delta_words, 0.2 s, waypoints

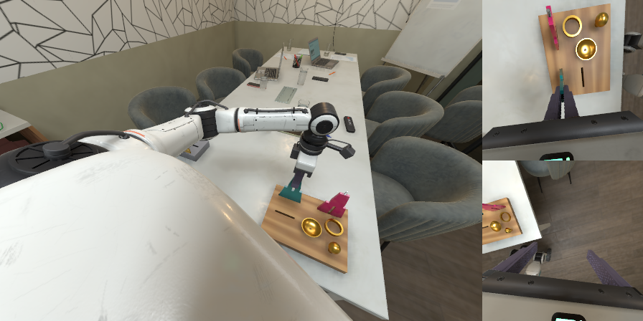R 524 254 -74, 0 100 0, 66 0 -75, 128. L 193 469 331, 0 100 0, -41 0 -91, 7. Base. Head 48 47. Camera 597, 0 73 68, 100 0 0

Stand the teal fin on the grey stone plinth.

R away 1 L left 33 up 38 away 23 tipaway 0 close 7 B500500500 E499500
